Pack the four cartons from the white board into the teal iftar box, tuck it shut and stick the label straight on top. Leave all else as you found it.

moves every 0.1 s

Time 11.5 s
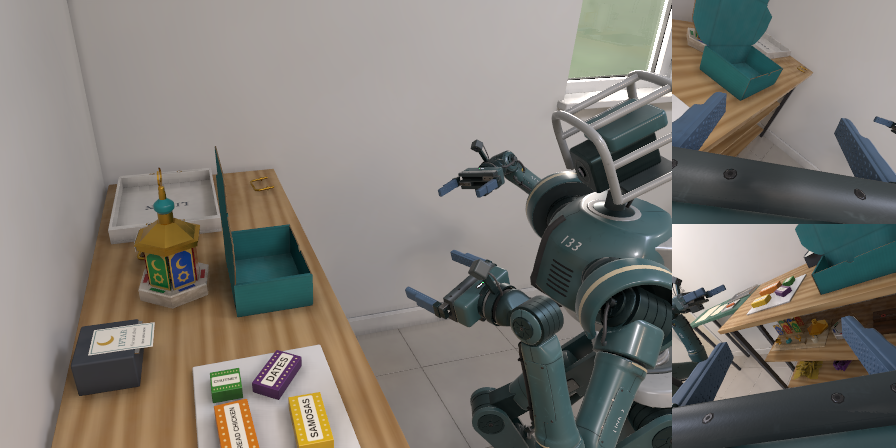C527 R577643578429511430436530570110e678680622 L543631465441511580575473560110e597695403

hold
R500498500 L500498500
R500493500e500493500 L500493500e500493500
R500486500e501485499 L500486500e501486500
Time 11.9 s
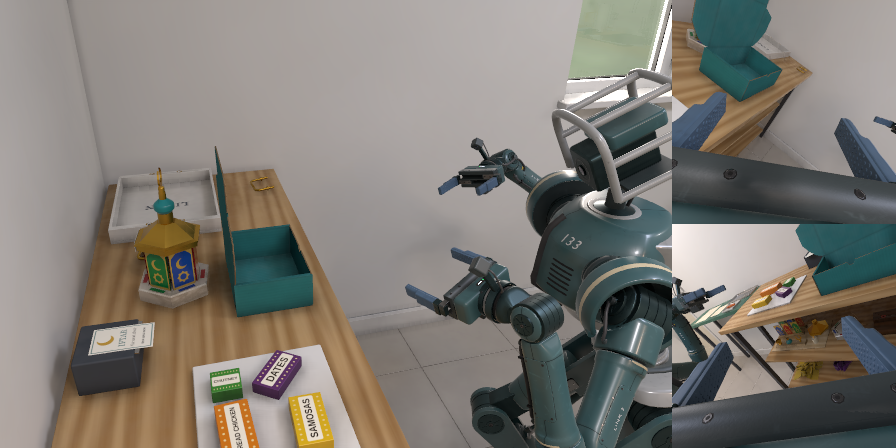C527 R577641578429511430436530570110e677679622 L543629466441511580575473560110e596694403

R500480500e500479500 L500480500e500480500
R500475500e498477502 L500475500e497475498
R500475500e498478502 L500475500e497475498
R500476500e499478501 L500476500e498476499
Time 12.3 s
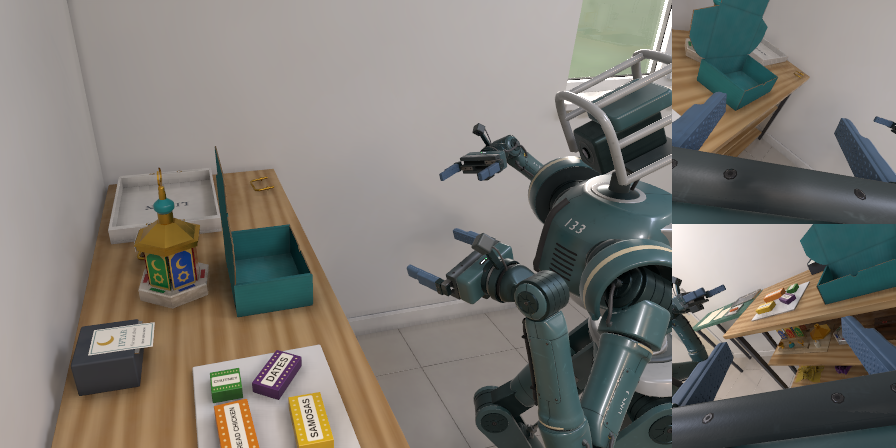C527 R577630578429511430436530570110e677670623 L543619466441511580575473560110e595684402

R500478500e500479500 L500478500e500479500
R500479500e500479499 L500479500e501479501
R500479500e501478499 L500479500e501479500
R500480500e501479499 L500480500e501480500
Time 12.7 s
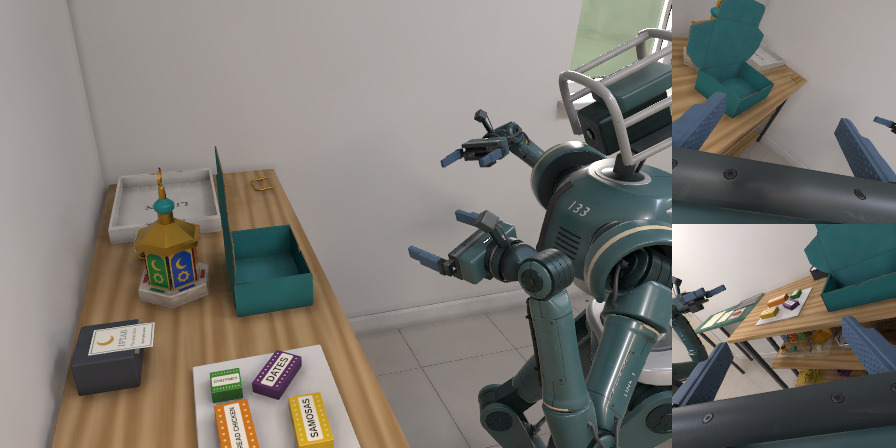C527 R577621578429511430436530570110e677660622 L543609466441511580575473560110e595674402

R500479500e500479500 L500479500e500479500
R500478500e500479500 L500478500e500479500
R500478500e500478500 L500479500e500479500
R500481500e501480499 L500481500e501481501
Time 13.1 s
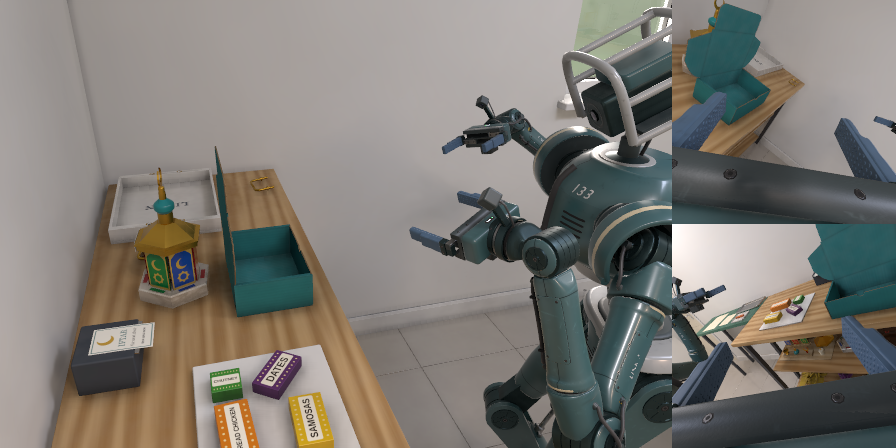C527 R577612578429511430436530570110e677651623 L543601466441511580575473560110e595665402

R500486500e503482496 L500485500e504485503
R500492500e503489496 L500492500e504491503
hold
hold
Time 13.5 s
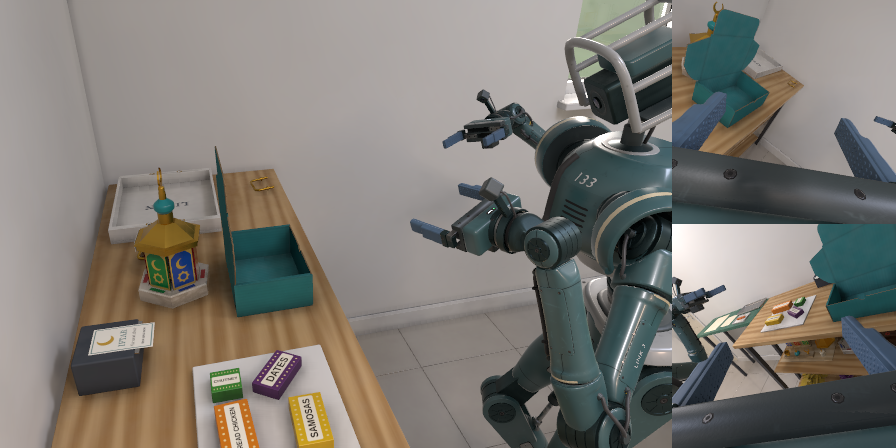C527 R577609578429511430436530570110e678646621 L543598465441511580575473560110e597661403

hold
hold
hold
R500500499
R500499498499499500500
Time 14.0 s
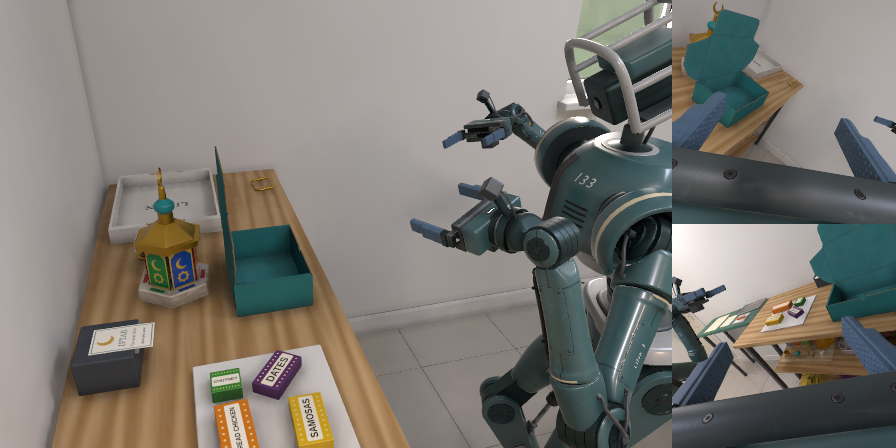C527 R577609578429511430436530570110e678646621 L543598466441511580575473560110e597661403

R500498497499497500500
R499497496498496501500
R499496495497495501500e490505503
R499495494497495502500e487506503
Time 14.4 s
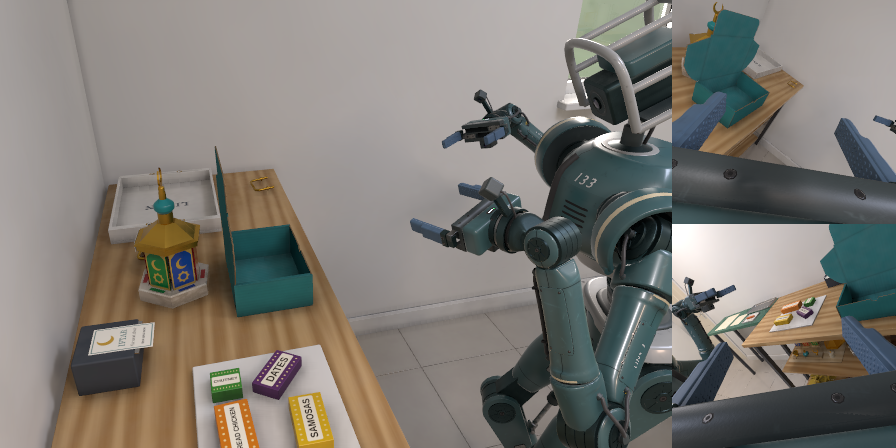C527 R577608576434508426431532565110e675647623 L543598465441511580575473560110e597661403

R499495493497494502500e486505504
R498494493497493502500e485504505
R497493493496492502500e482505505
R497493493496491502500e480505505
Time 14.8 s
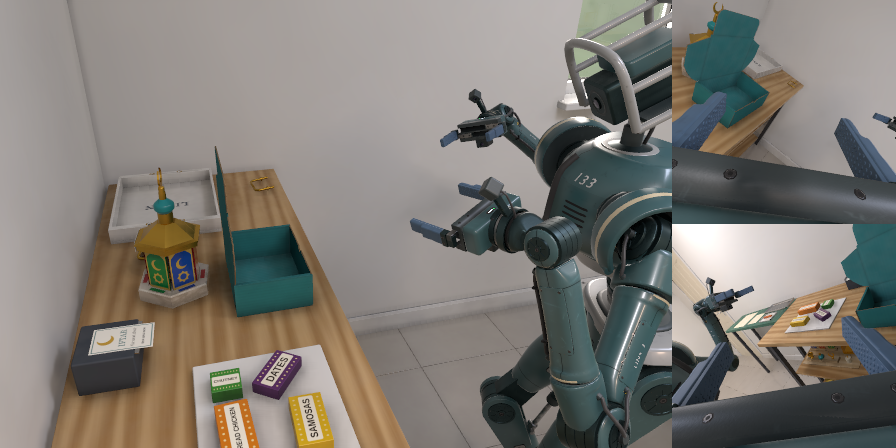C527 R576605573442502419423532555110e669649625 L543598465441511580575473560110e597661403

R497493493497491502500e480505506
R497492492497491503500e478504506
R496491492496491503500e477504505
R496491491497490503500e475502505
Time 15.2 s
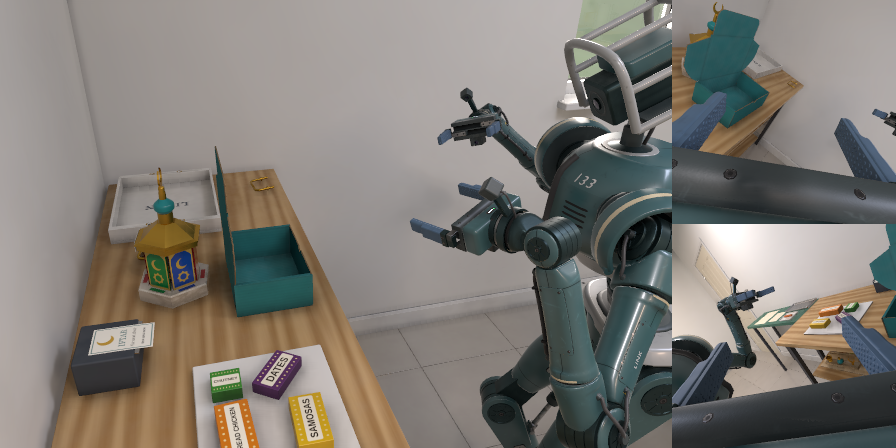C527 R574602569454495411415532543110e659651627 L543598466441511580575473560110e597661403

R496491491498489503500e473500506
R496490491497488503500e473499506
R496490490498488503500e472497506
R495491490499489503500e472495505
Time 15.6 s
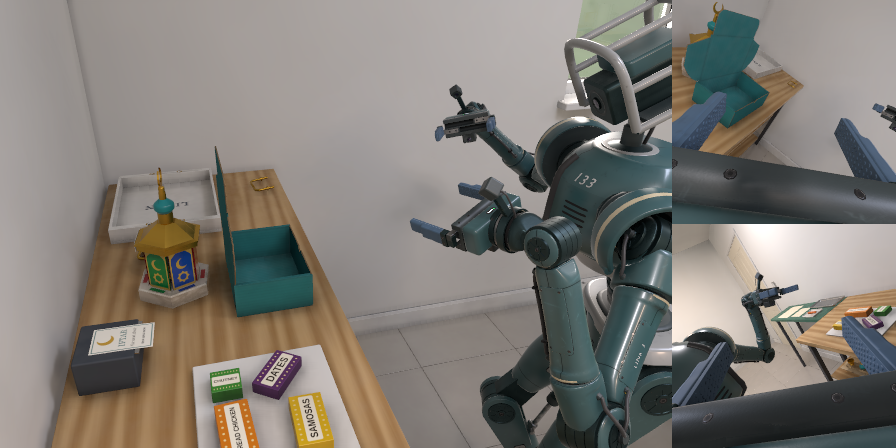C527 R573598565470491405408529526110e647650630 L543598466441511580575473560110e597661403

R494494490500490503500e473495504
R491499490501491503500e473495503
R487504490503492504500e471497501
R484508488505492504500e469498499
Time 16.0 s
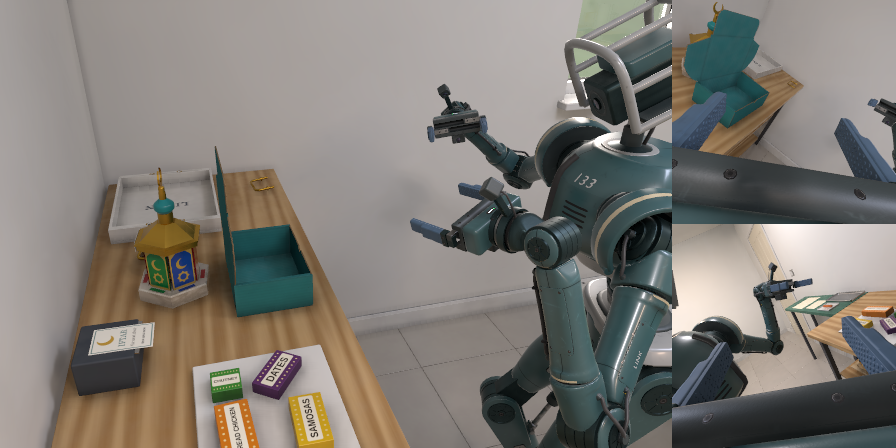C527 R568598560484493402404523514110e636648631 L543598466441511580575473560110e597661403

R483510486506493503500e469496497
R483512484508493503500e469494497
R484514483509493504500e469492497
R483515482510493504500e469489497
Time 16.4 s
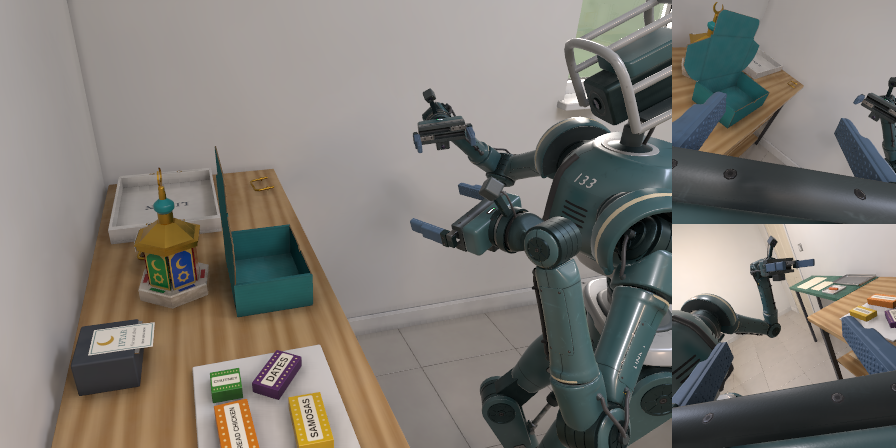C527 R561604553495505400402517505110e622646630 L543598466441511580575473560110e597661403

R484515482511493503500e470485497
R485515482513493503500e471482497
R485517483514493504500e472479497
R485518486515493504500e474478497
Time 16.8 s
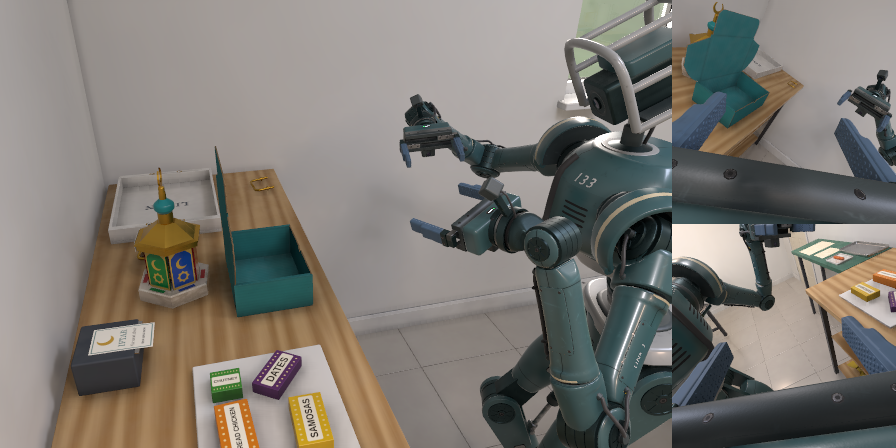C527 R554611546506524403401512497110e609639628 L543598465441511580575473560110e597661403

R485518489515494504500e476476497
R485518491516495504500e478474497
R486518494517496504500e481472497
R486517498518496504500e483471497
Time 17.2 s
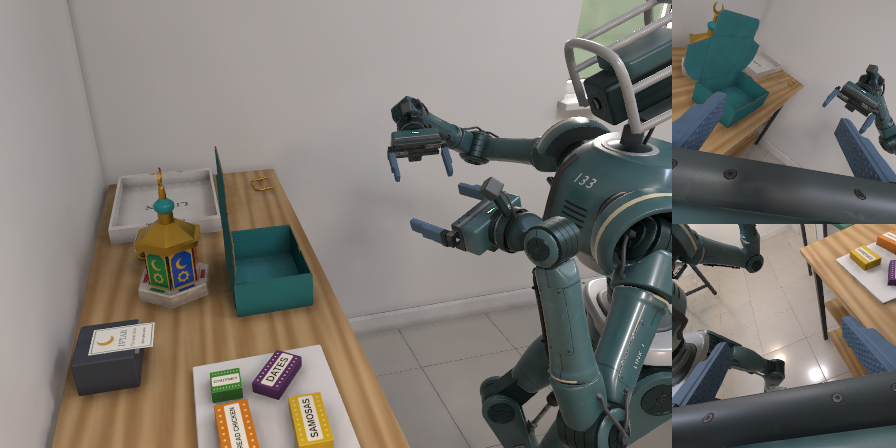C527 R548618543511547413401508491110e600628627 L543597466441511580575473560110e597661403

R485516502518497504500e484470496
R485515507518498503500e487471496
R485514511518498503500e489470496
R485512514517499504500e492469497
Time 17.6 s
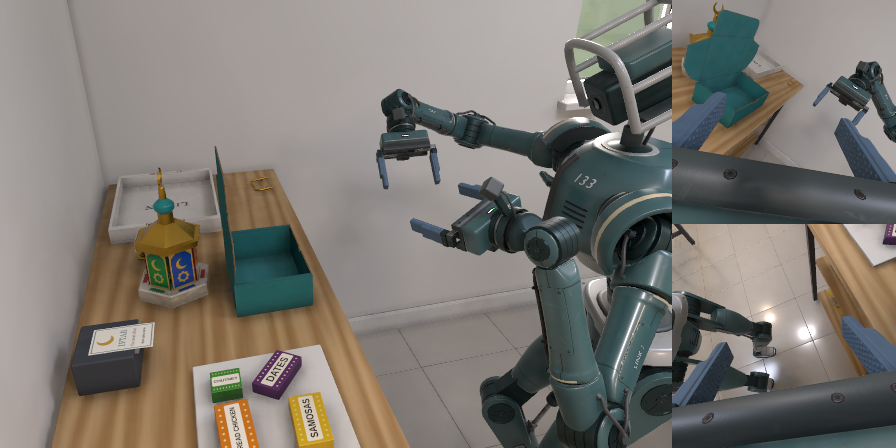C527 R542625546512569429401506489110e594616625 L543598466441511580575473560110e597661403

R485509517517500504500e495470497 Le500500500
R486506520517501503500e497472497
R487505522516501503500e497473496
R488503524516502502500e500474497
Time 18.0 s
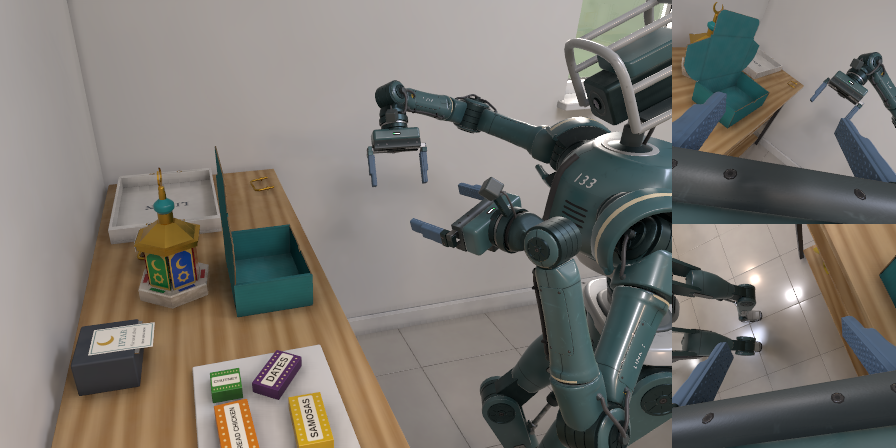C527 R536627555508585447400504491110e592604624 L543598465441511580575473560110e597661403

R489500526515502502500e501475497
R490498526514502502500e502477497
R491497525512503502500e504479498
R492496524511503502500e504481498
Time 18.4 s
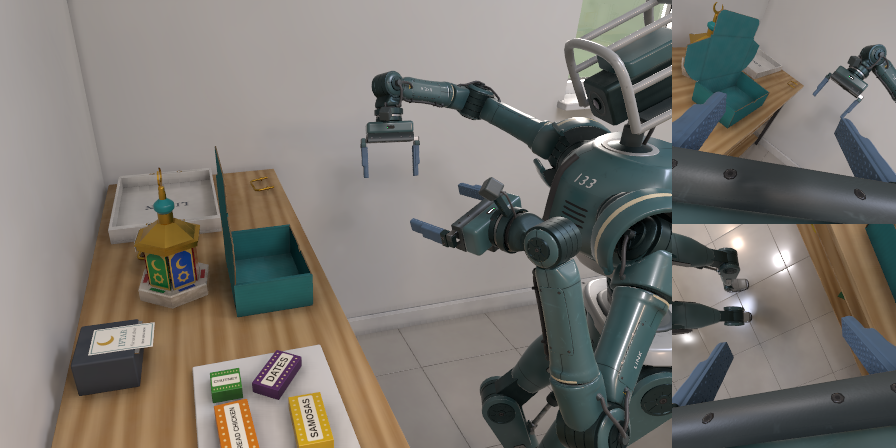C527 R532626567504593465400502496110e593594623 L543598465441511580575473560110e597661403

R494494523510503502500e504483498
R495494522510503501500e504485498
R496495519508503501500e503487498
R497495516506502501500e504489499
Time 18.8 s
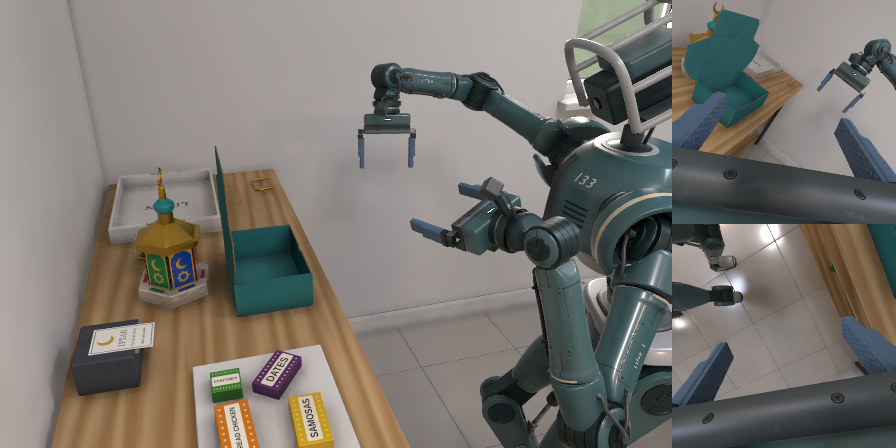C527 R530624576501597477400501500110e595587622 L543598465441511580575473560110e597661403

R498495514505502501500e503491499
R499496511505501501500e502493499
R499497507503501500500e501496499
R499499504e500498499
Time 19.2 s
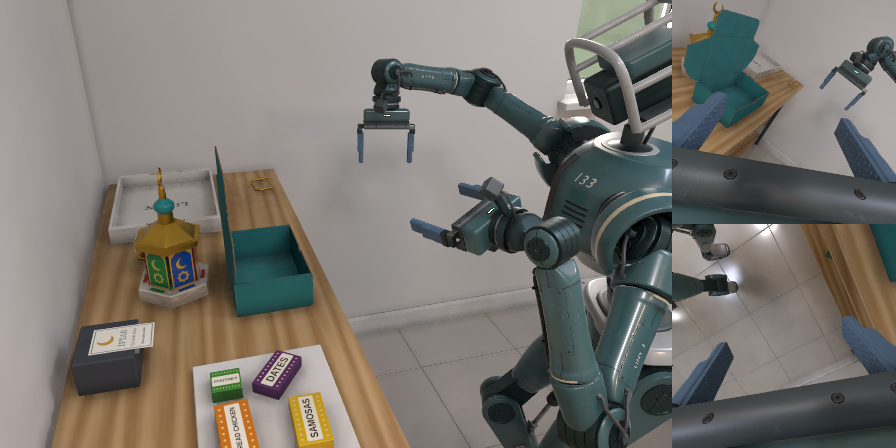C527 R529622580500598482400500502110e596584622 L543598465441511580575473560110e597661403

hold
hold
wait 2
L499500502500500499500
L499502504499501497500
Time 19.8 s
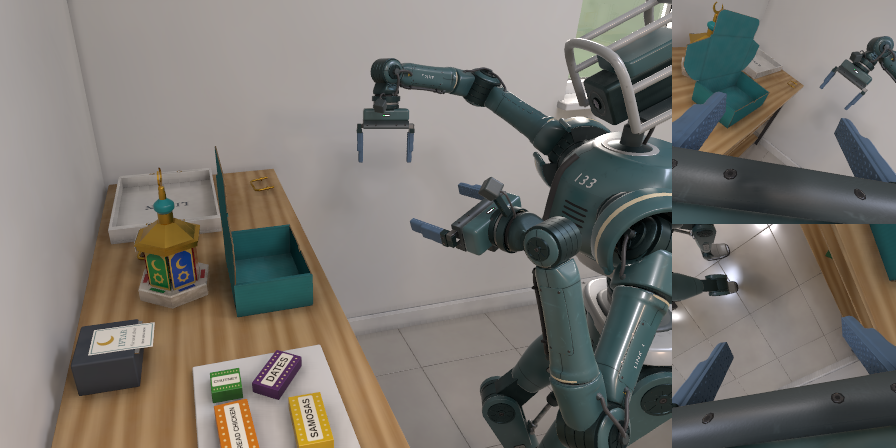C527 R529622580500598482400500502110e596584622 L543598466441511580575472560110e596661403

L498504506499501496500
L497505509498501494500
L496507511498501492500
L495509513497501491500
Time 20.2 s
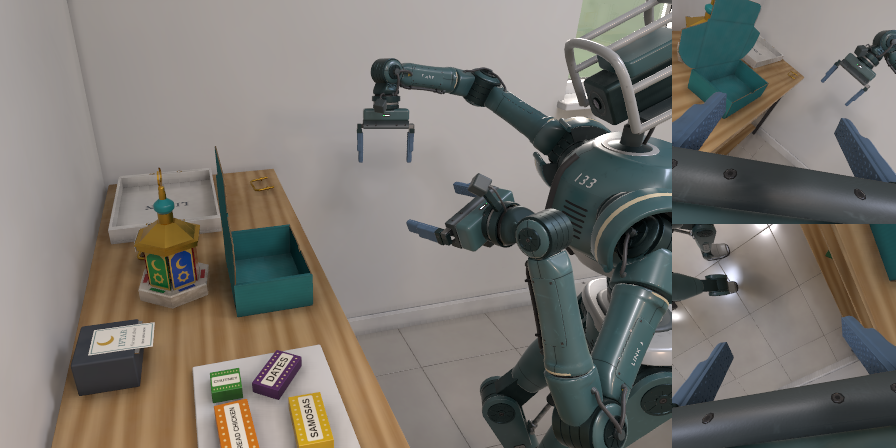C527 R529622580500598482400500502110e596584622 L542600469444519580574467559110e594658401

L494511514496501489500
L493513514495500487500
L493515514495499486500
L493518513494498485500e488481495
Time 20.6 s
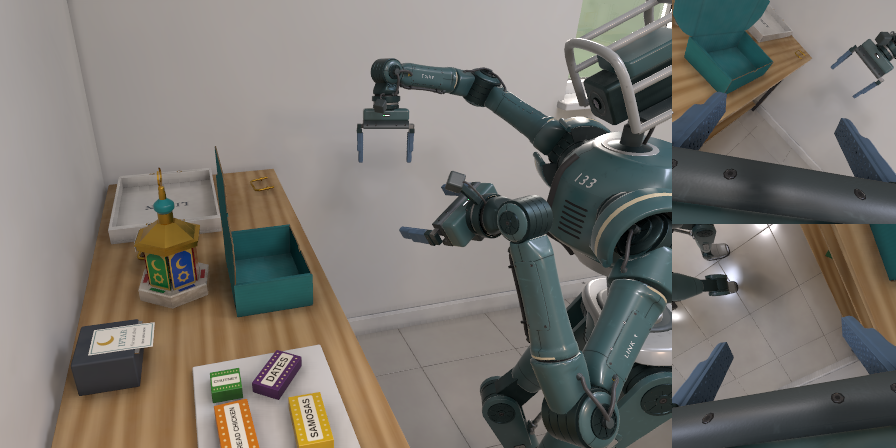C527 R529622580500598482400500502110e596584622 L539605475449534579567458561110e588652400

L491521510492496484500e489477492
L491523506491493484500e489475492
L490525503490490483500e489476493
L488528498490488483500e492474492
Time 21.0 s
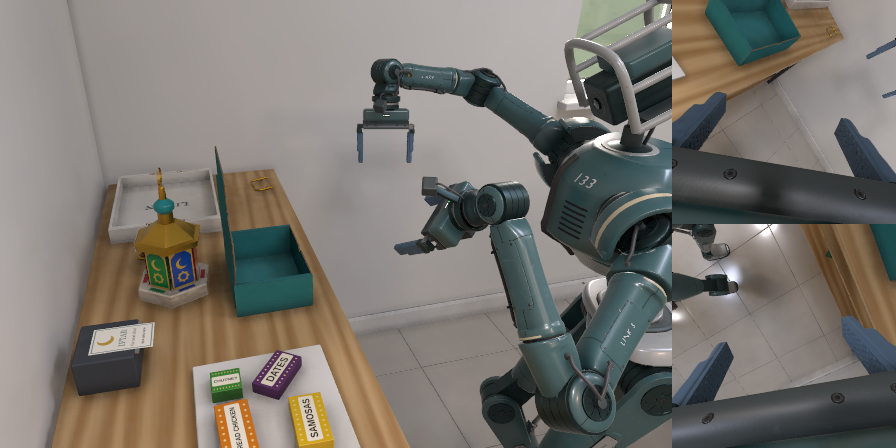C527 R529622580500598482400500502110e596584622 L535615479452555568550453573110e583642397

L487529492489486483500e494473491
L487529485488483483500e495471491
L487528479488479484500e496470491
L487528473488477486500e499472491
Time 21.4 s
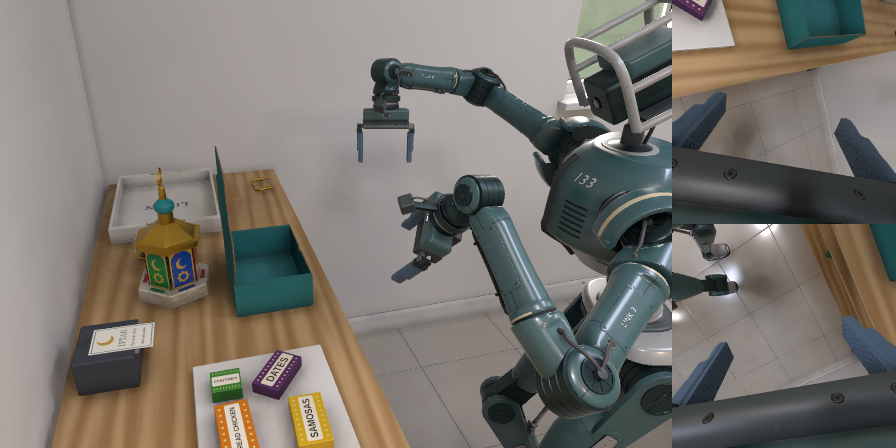C527 R529622580500598482400500502110e596584622 L529627473455577545518458589110e581629394

L487527466488475487500e502473490
L488525459488473489500e503473492
L490523453488471490500e506475490
L493520450489470492500e508477490
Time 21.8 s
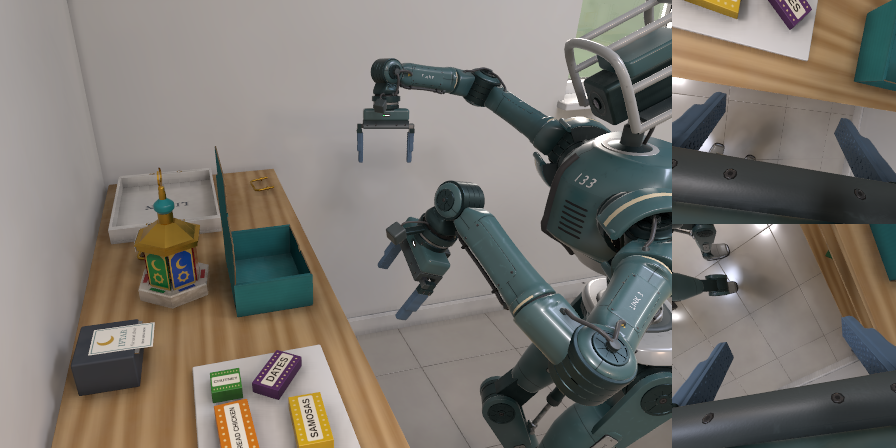C527 R529622580500598482400500502110e596584622 L524638457458590513475475593110e583618390

L495517447489470494500e509479491
L498514445489470495500e509481492
Re500499500 L500511444490470496500e511482492
L504509445491470498500e512484493
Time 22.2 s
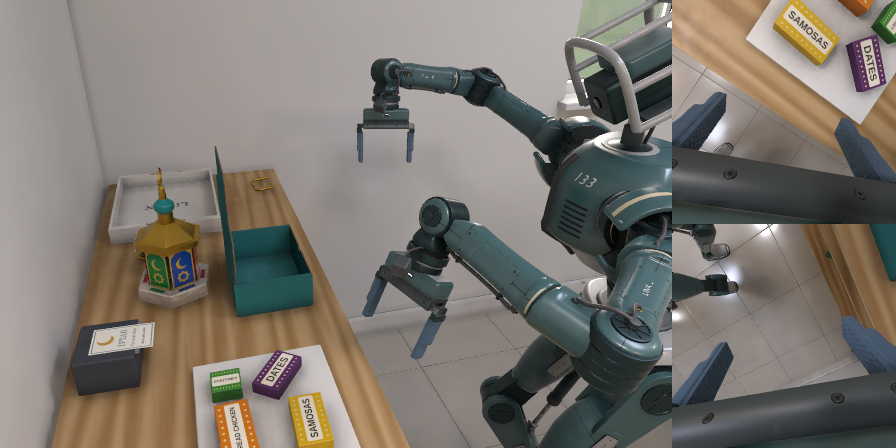C527 R529622580500598482400501502110e596584622 L523645433466592482435491576110e587610386

L507507447491472499500e513486492
L509506449491474500500e511488494
L510505452492475500500e511491494
L512504457493477501500e509492496
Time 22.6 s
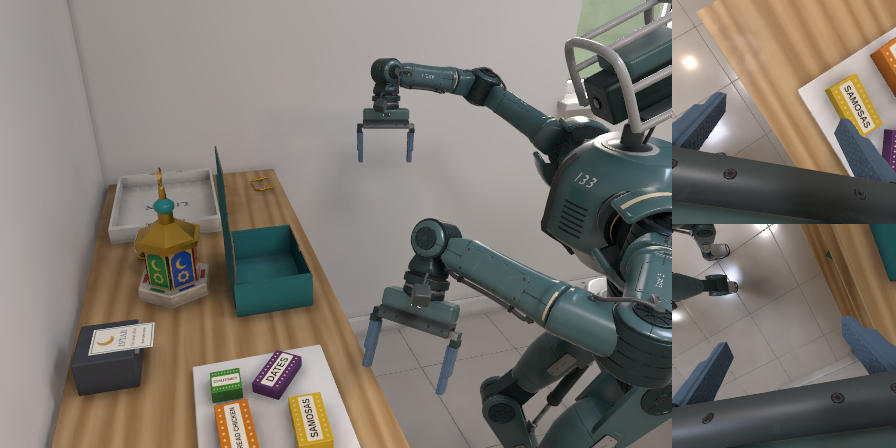C527 R529622580500598482400500502110e596584622 L526648412479589459411499545110e592605383

L513503461493479501500e509493496
L512502466494482501500e509493496
L512501471495484501500e507496497
L511501476495487501500e508498496
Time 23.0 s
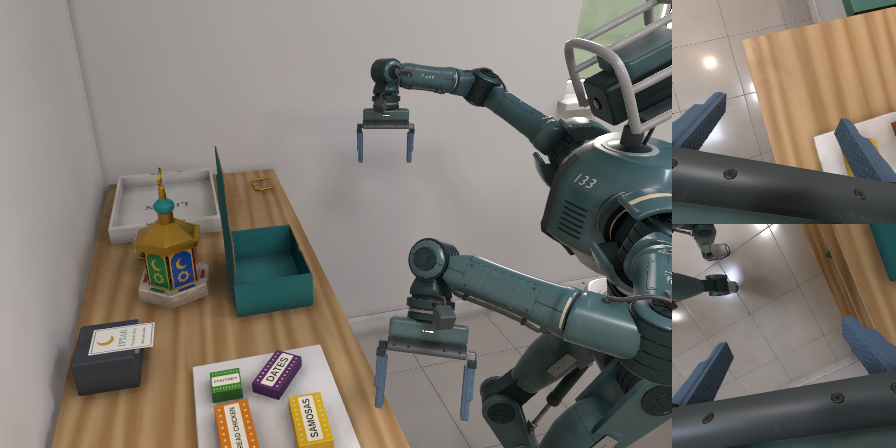C527 R529622580500598482400500502110e596584622 L531649397491585447402500518110e596602381

L509501481496490501500e505497498
L506501486497492501500
L504500492498495500500
L502500496
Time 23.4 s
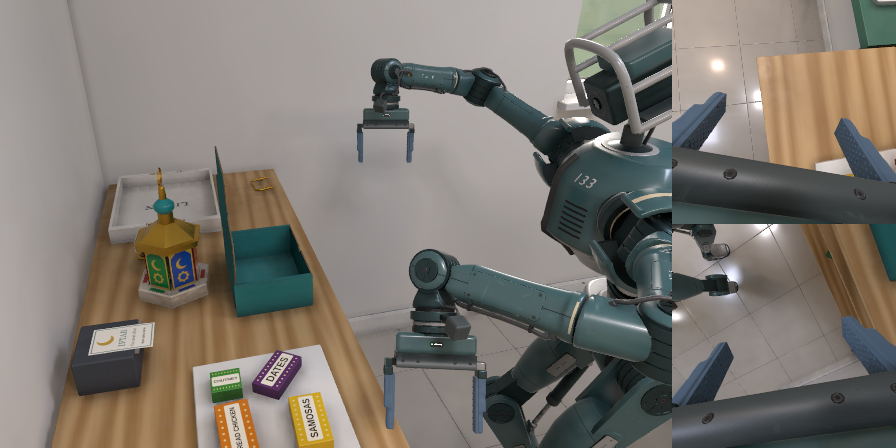C527 R529622580500598482400500502110e596584622 L534649390497582443400500506110e598602380

hold
hold
hold
B501499501
B504496503
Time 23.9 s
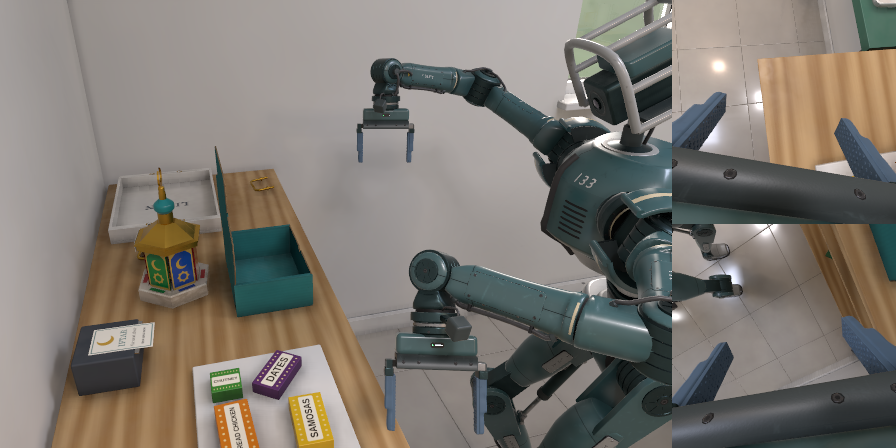C527 R529622580500598482400500502110e596584622 L534649390497582443400500506110e598602380

B509491505
B514486508
B519482511
B523479514
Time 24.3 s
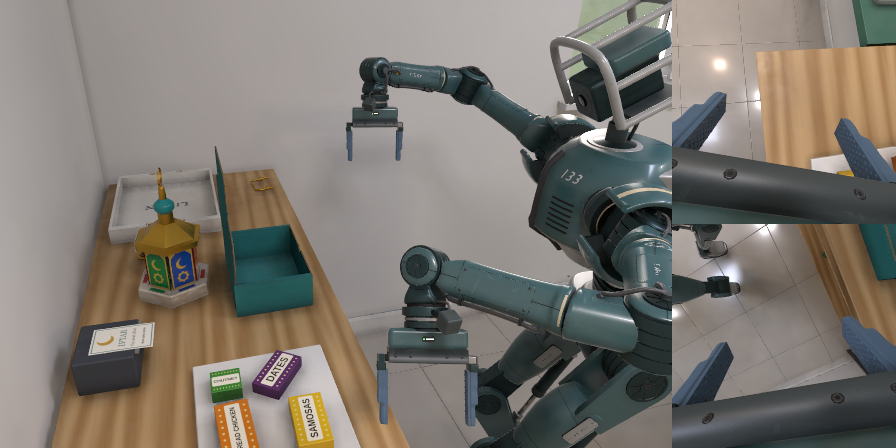C527 R521622584500598482400500499110e588584626 L531649394498582443400500503110e596602385

B527475517
B530472519
B533469520
B536466522
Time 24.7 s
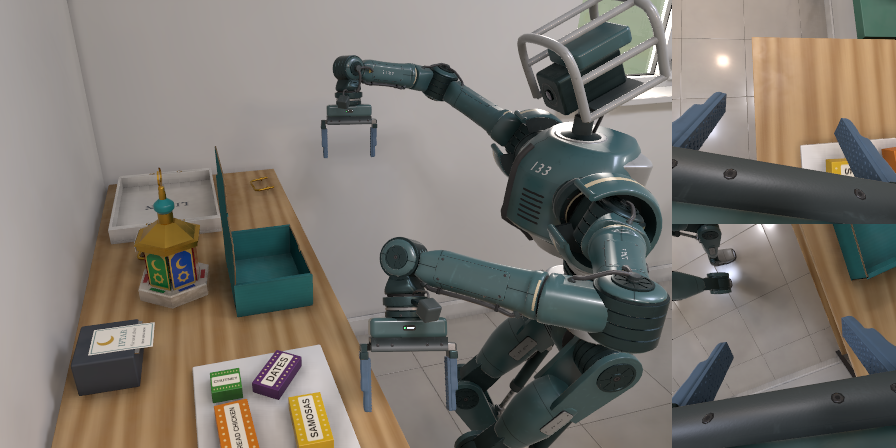C527 R505622590502598482400500494110e570584635 L525649401502582443400500498110e591602395

B538464523
B540463524
B540463524
B540463525
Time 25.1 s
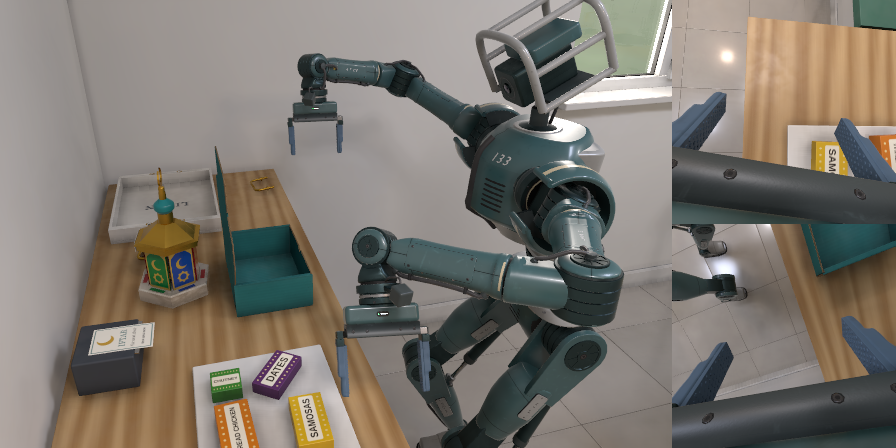C527 R483622596503598482401501487110e545584646 L517649409506582443400500490110e583602407

B539463524
B539463524
B538465523
B535468521
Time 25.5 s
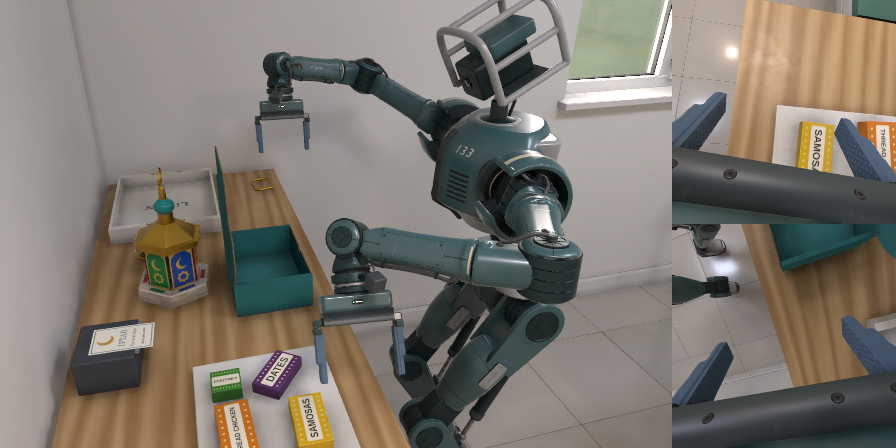C527 R462622601504598483402501480110e520584655 L509649417510582443401500483110e575602420

R501500499501500501500 B532470519
B529473518
B526476516
B521480513
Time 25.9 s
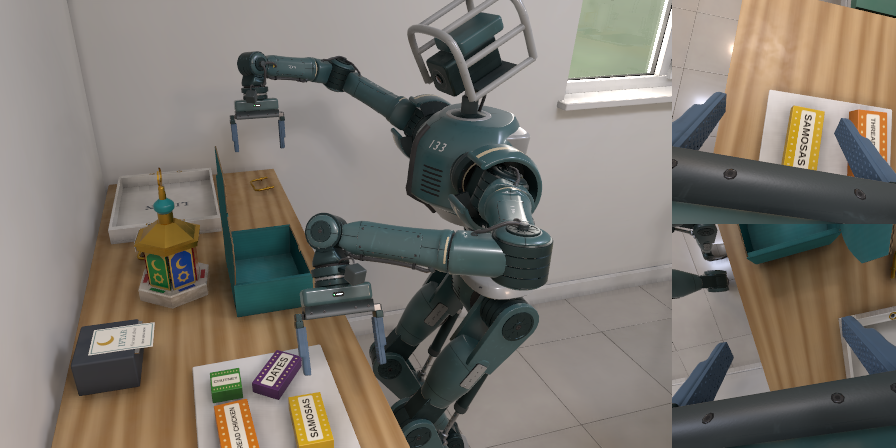C527 R446622603504599484403500475110e501584661 L502649422513582444402500479110e568602428

B516484510
B512488507
B507493505
hold
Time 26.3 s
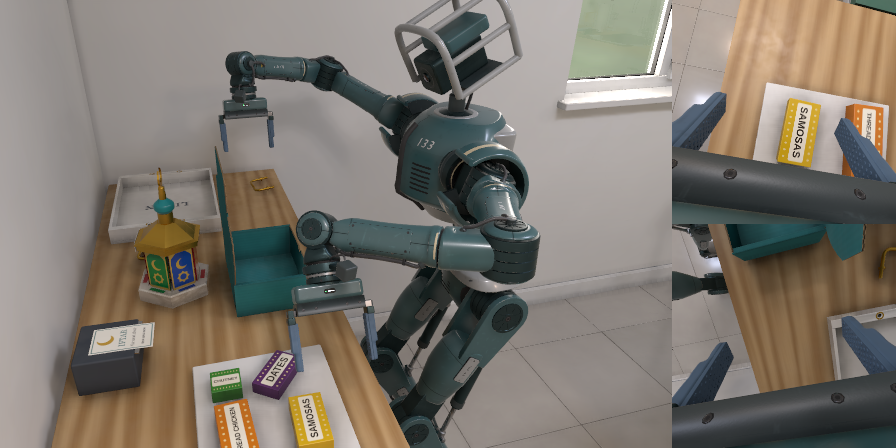C527 R440622604505599484404500473110e492584663 L500649423514582444403500477110e564602432

hold
hold
hold
hold
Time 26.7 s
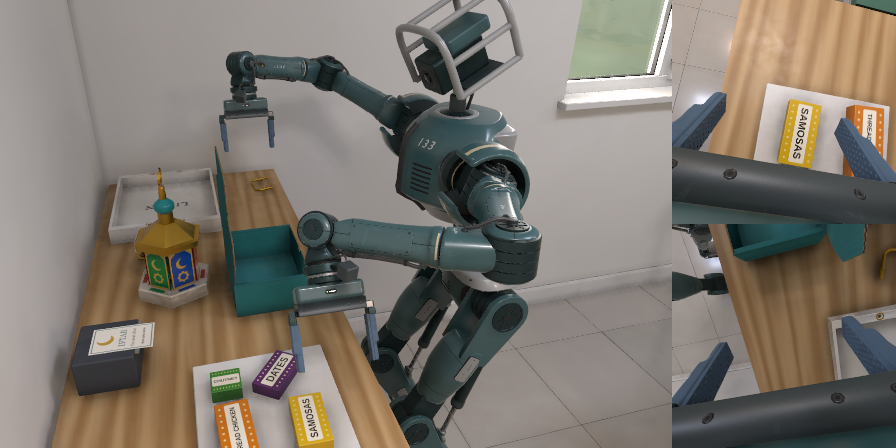C527 R440622604504599484404500473110e492584663 L500649423514582444403500477110e565602432

hold
R500500500500500500460 L500501500500500500468
R500500500500500500460 L496509498
R500500500500500500460 L490519497
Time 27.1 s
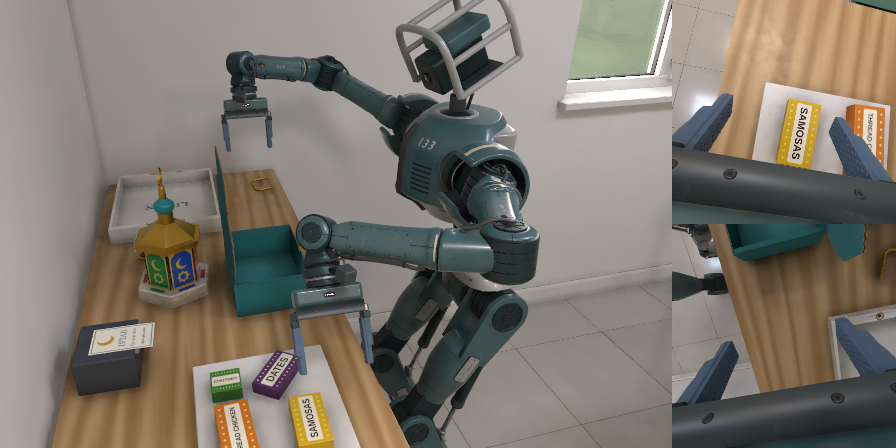C527 R441622604504599484404500473094e492584663 L499652423514582444403500477093e564602432

R500500500500500500460 L485530495
R500500500500500500460 L482536494
R500500500500500500460 L484531494
R500500500500500500460 L488522496
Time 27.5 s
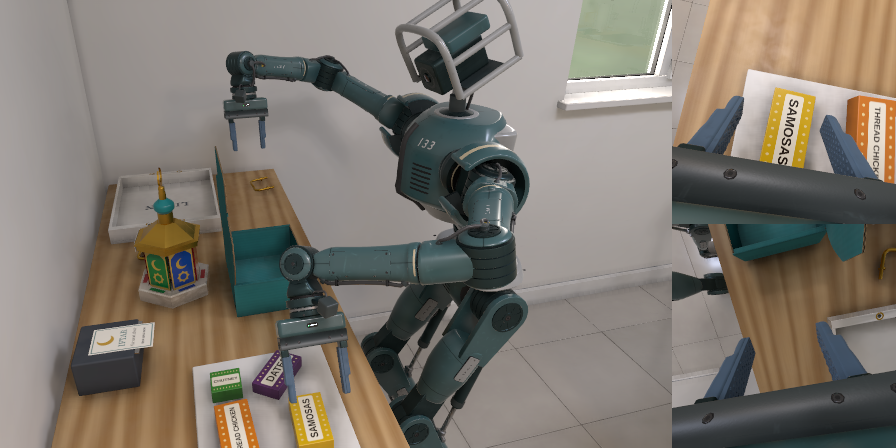C527 R440622604504599484404500473058e492584663 L492665421514582444403501476078e557605434

R500500500500500500467 L494512499500500501500
L498504500
hold
hold
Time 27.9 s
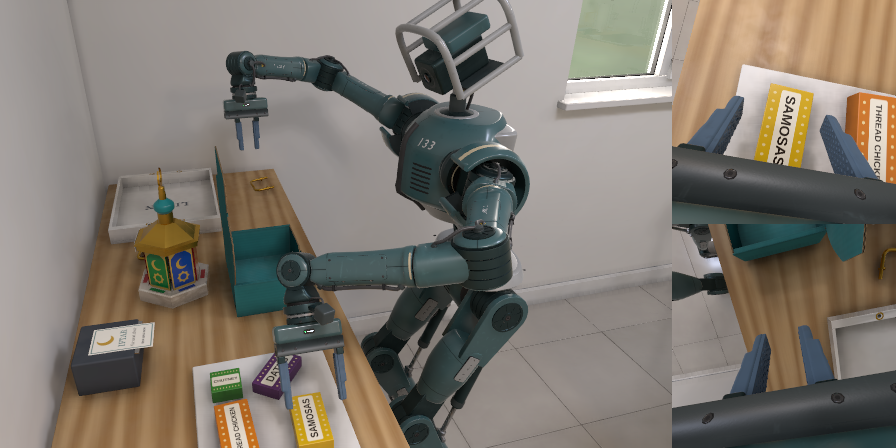C527 R440622604504599484404500473030e492584663 L491667420514582444403500476078e555606434

L496507501500500500496
L492516501500501500500
L492523501500501500496
L495524501500501500496
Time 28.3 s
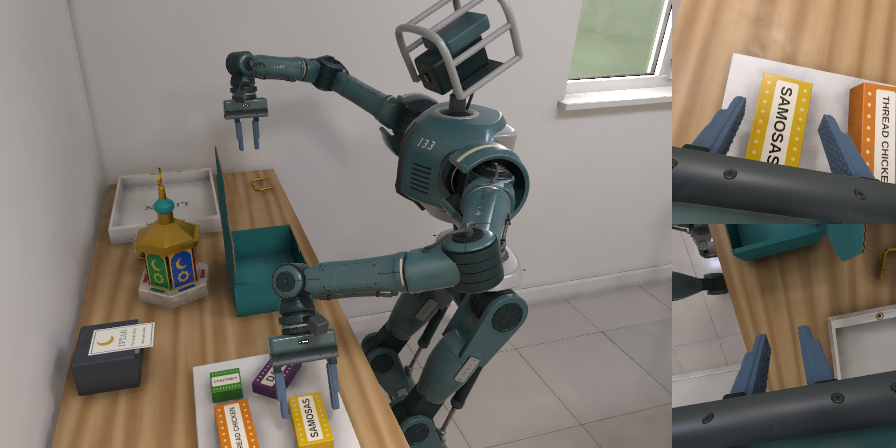C527 R440622604504599484404500473030e492584663 L489674421513582444403500477074e552607435

L497522501e491504503
L499518500500500500496
L500510500500500500496
hold
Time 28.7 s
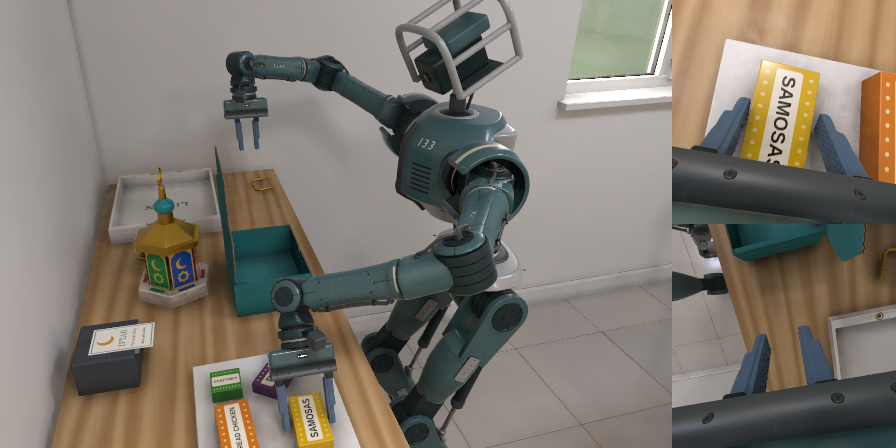C527 R440622604504599484404500473030e492584663 L488680421513582444403500477066e549609436

L500500501500500500496
L500500500
L500500500500500500496
hold
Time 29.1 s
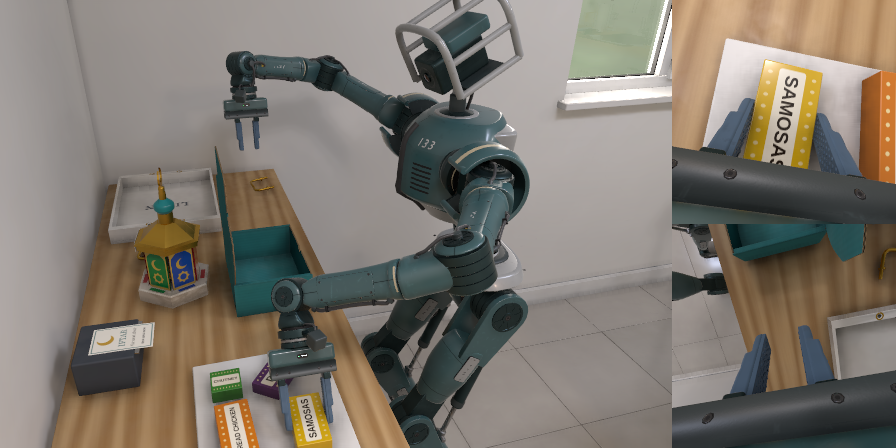C527 R440622604504599484404500473030e492584663 L488680421513582444403500477058e549609436

L500500500500500500496
hold
L500498500500500500496
L500488500500501500505
L500474500500502500500
L499459500500506500500
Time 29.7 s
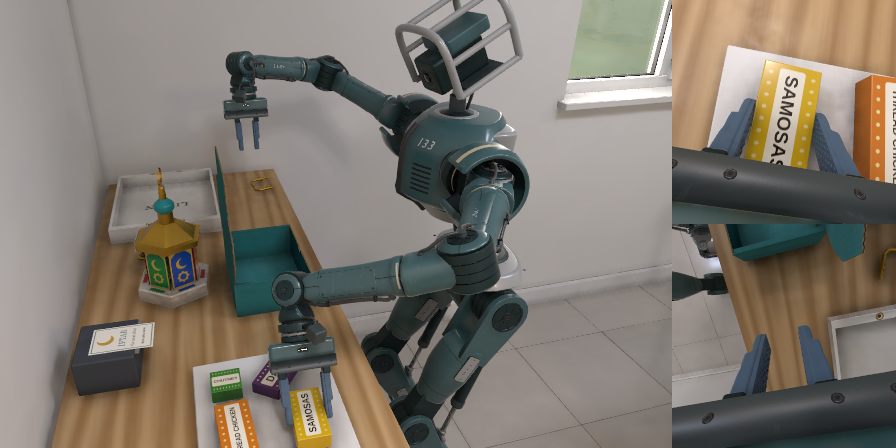C527 R440622604504599484404500473030e492584663 L488675421512582444402500479056e551607435

L498449502500511500500
L496451513500515500500
L495461527500518500500
L493477542500518500500e500491501
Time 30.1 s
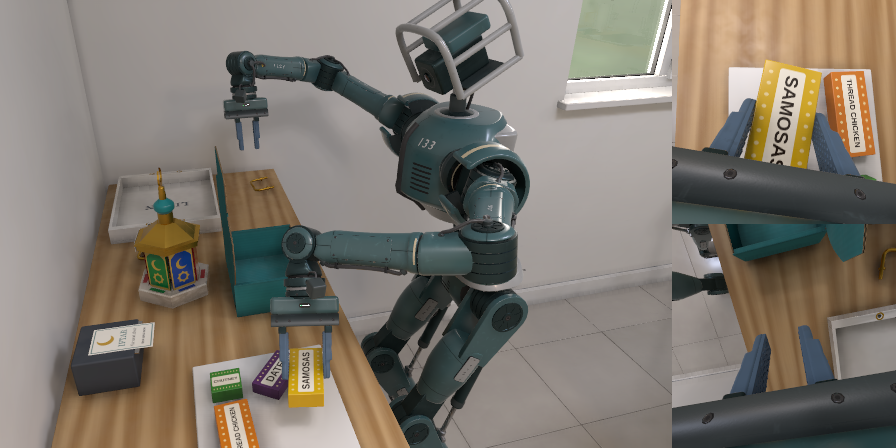C527 R440622604504599484404500473030e492584663 L487656427500582443400500500056e557603434

L492489552500518500500e492492503
L492497557500517500500e485493505
L492500558500516500500e480492507
L492501557500516499500
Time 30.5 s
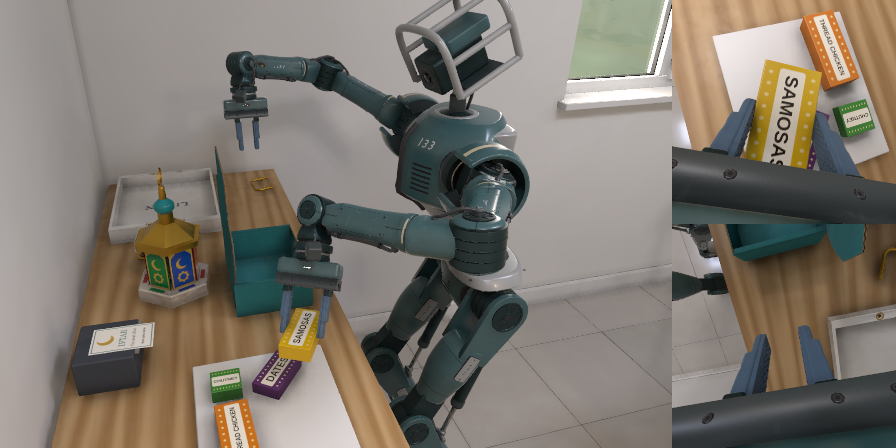C527 R440622604504599484404500473030e492584663 L484653450485582444403500525056e552599436

L492501557500516499500
L490502558501516500500
L488502557501516500500
L486502557501516500500e465493521
